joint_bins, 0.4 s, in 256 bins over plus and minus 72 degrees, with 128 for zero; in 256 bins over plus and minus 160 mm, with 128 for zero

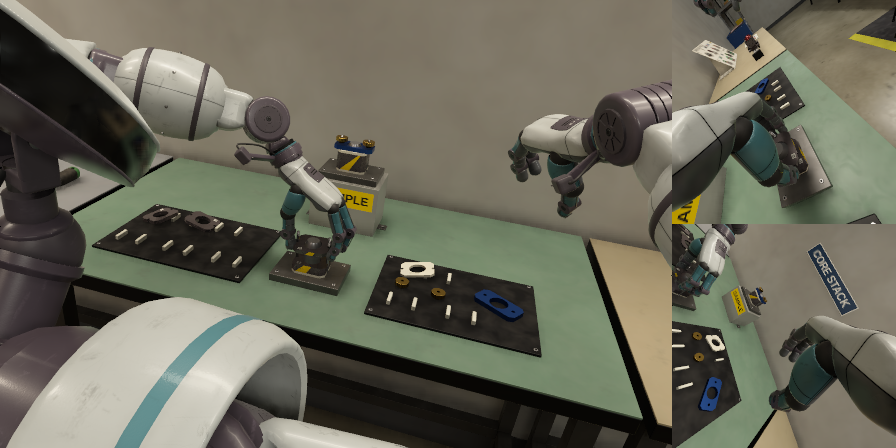R joints -14 96 74 116 88 -49 -14, 717 -421 1143, 55 -14 -82, 66 68 32, 68, tips 21 14 153, 34 102 155, 9 102 155. L joints 149 32 -113 99 129 -45 -35, 720 -43 934, -1 0 -100, -7 100 0, 63, tips 22 -15 153, 30 -99 155, 6 -99 155. Torso joints 287. Base. Camera -98 -341 1412, 86 27 -44, 34 -94 9

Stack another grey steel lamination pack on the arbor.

128 128 128 128 128 128 128 147 128 128 128 128 128 128 128 128 128 126 128 127 128 126 130 128 103 128 128 128 128 128 128 128 128 128 128 128 128 128
